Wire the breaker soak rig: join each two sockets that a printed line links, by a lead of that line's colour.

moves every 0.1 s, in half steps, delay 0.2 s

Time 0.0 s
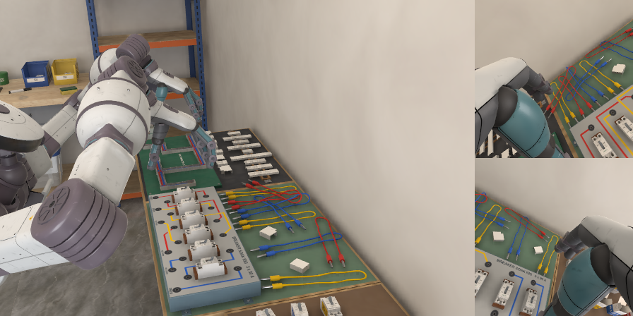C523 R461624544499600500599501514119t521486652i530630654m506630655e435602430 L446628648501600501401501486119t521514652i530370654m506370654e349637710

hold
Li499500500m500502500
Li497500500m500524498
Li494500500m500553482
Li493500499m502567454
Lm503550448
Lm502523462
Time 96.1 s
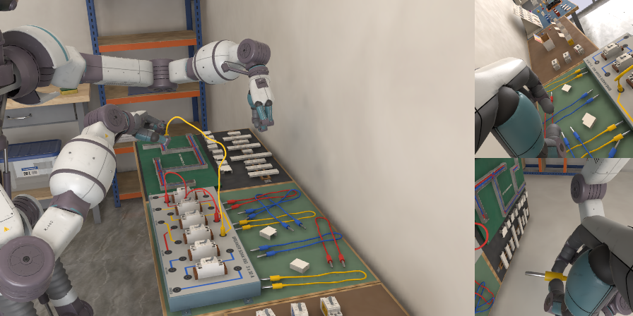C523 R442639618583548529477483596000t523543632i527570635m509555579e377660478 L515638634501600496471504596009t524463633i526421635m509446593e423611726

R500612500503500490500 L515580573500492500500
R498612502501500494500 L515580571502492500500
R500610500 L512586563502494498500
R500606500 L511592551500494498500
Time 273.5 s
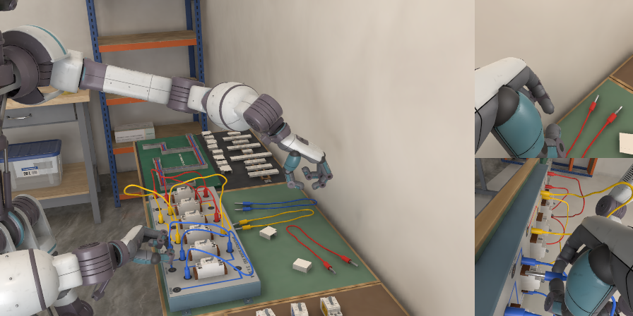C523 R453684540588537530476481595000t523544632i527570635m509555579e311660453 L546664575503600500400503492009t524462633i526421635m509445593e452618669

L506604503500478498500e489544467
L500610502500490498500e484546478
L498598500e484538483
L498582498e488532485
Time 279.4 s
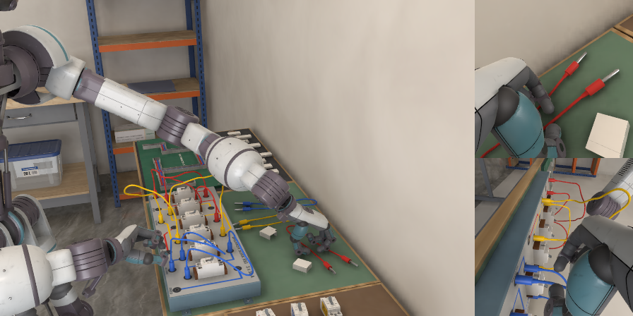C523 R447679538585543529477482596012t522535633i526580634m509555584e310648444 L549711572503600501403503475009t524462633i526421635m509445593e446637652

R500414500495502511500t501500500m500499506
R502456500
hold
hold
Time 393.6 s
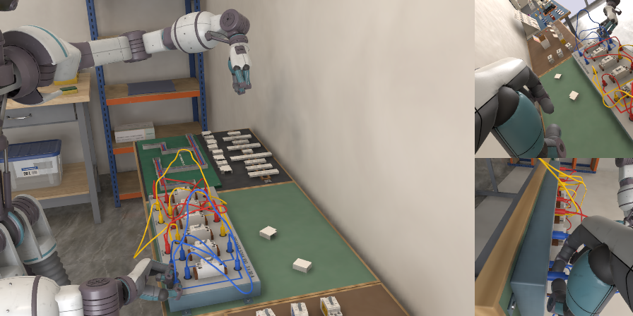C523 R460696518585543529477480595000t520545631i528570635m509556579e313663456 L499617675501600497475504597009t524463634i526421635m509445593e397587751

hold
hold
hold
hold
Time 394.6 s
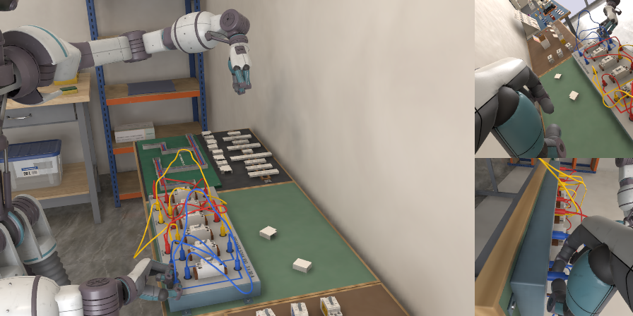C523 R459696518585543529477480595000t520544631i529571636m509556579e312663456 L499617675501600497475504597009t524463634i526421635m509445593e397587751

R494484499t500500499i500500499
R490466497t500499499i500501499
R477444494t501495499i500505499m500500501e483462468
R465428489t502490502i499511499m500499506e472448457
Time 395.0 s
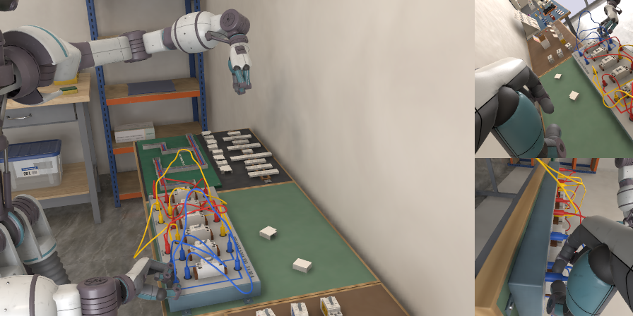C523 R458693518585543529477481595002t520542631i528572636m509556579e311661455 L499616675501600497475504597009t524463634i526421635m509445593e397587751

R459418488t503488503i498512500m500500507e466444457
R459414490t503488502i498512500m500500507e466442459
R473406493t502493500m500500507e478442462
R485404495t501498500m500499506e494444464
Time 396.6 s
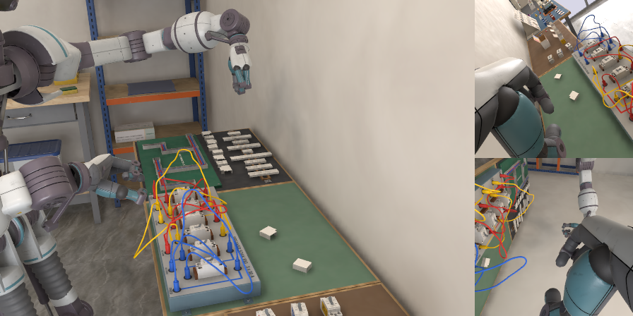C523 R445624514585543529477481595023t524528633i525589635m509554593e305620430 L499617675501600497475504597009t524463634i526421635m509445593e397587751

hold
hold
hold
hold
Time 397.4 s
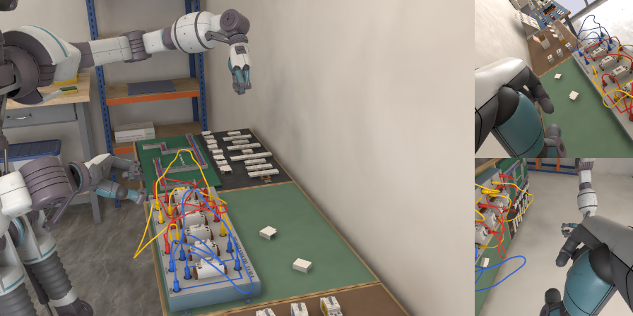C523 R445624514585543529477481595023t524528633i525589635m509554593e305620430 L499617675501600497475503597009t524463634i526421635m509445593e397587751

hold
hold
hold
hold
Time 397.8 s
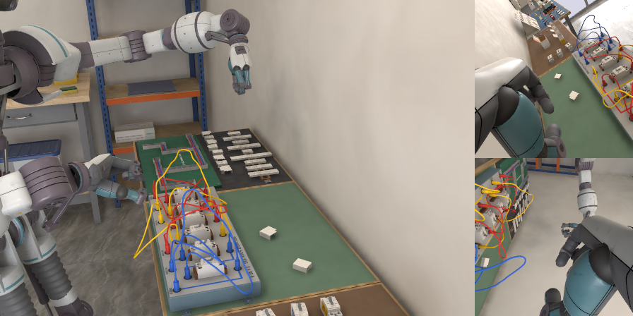C523 R445624514585543529477481595023t524528633i525589635m509554593e305620430 L499617675501600497475503597009t524463634i526421635m509445593e397587751

done
